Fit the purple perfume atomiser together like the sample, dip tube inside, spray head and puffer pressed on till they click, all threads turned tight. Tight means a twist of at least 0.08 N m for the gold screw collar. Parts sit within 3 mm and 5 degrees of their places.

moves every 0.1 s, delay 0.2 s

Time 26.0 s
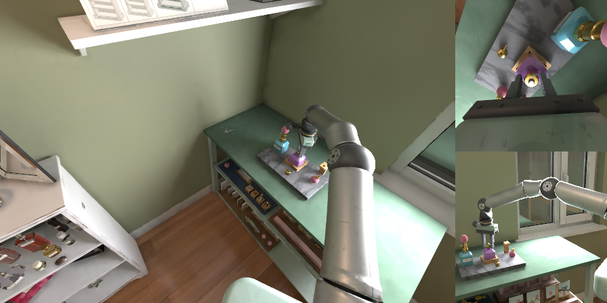C546 R589673410500600500506500600038e576591323

R500500500500483500500
R500500500500494500500
hold
R500500500500500500487
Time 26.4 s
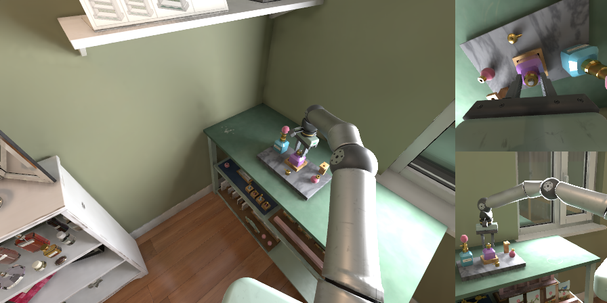C546 R589673410500600500459500591038e578591323

hold
hold
hold
R500500500500501500494
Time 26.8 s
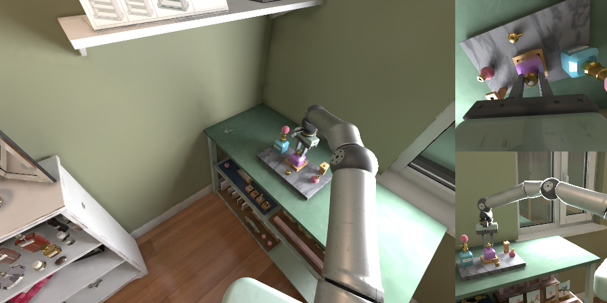C546 R589673410500600500458500591029e578591323

R500500500500510500500
R500500500500522500500
R500500500500535500500
R500500499500545500500
R500500499500550500500
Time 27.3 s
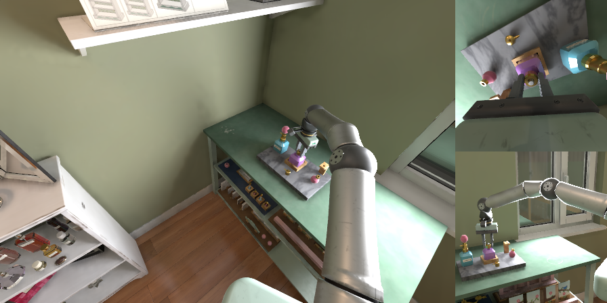C546 R589673410500600500473500596029e577591323

R500501500500552500500
R499501500500552500500
R499501500500551500500
R499501500500551500500
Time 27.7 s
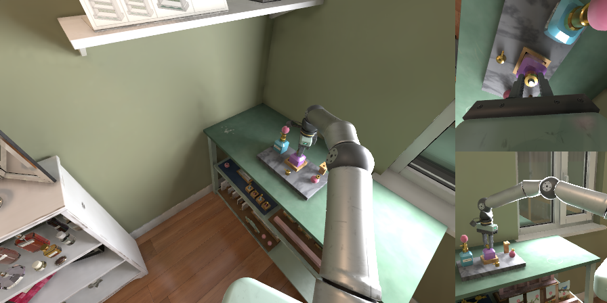C546 R589673410500600500544500590029e574590324

R500501500500552500500
R500501500500552500500
R499501500500552500500
R499501500500551500500
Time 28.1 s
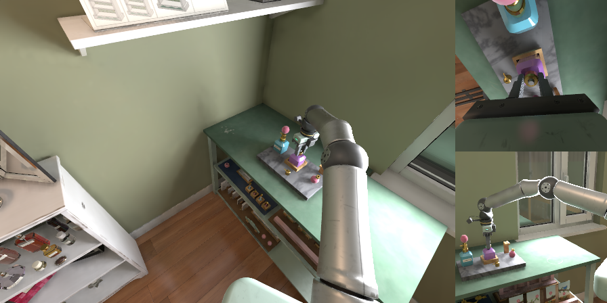C546 R589673410500600500595500532029e571589324

R499501500500551500500
R500501500500552500500
R500501500500552500500
R500501500500552500500
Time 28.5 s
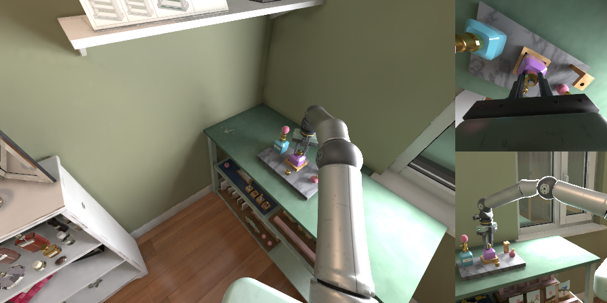C546 R589673410500600500590500456029e568589325

R499501500500552500500
R499501500500551500500
R499501500500551500500
R500501500500552500500
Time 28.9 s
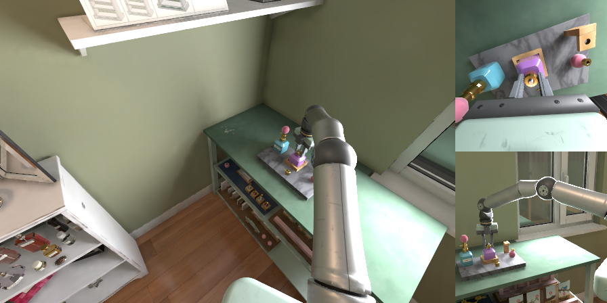C546 R589673410500600500532500405029e565589326

R499500500500552500500
R499500500500551500500
R499500500500551500500
R500501500500551500500
